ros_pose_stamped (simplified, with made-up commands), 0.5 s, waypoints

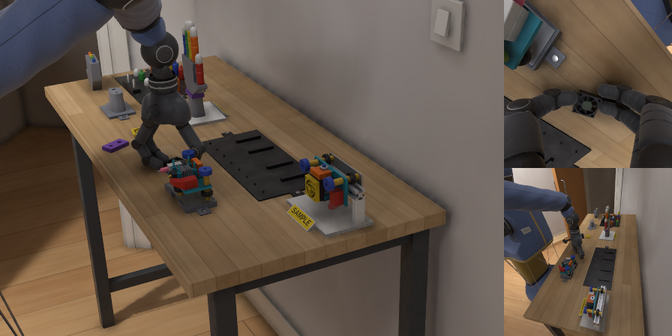R 590 -25 2, 0 0 -100, -77 64 0, 32, tips 0 -28 158, 15 24 159, -15 29 160. Base. Camera 450 -1667 759, 17 89 -42, 98 -21 -5
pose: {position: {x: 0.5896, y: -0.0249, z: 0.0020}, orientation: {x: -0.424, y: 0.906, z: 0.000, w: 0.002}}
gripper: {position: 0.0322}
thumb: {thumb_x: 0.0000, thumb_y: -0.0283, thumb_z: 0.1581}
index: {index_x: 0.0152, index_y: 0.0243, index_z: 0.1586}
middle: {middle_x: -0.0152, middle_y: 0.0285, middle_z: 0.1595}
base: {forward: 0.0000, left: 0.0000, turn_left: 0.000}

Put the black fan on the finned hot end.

pose: {position: {x: 0.5897, y: -0.0259, z: 0.0455}, orientation: {x: -0.422, y: 0.907, z: -0.001, w: 0.002}}
gripper: {position: 0.0172}
thumb: {thumb_x: 0.0000, thumb_y: -0.0260, thumb_z: 0.1572}
index: {index_x: 0.0152, index_y: 0.0239, index_z: 0.1587}
middle: {middle_x: -0.0152, middle_y: 0.0249, middle_z: 0.1586}
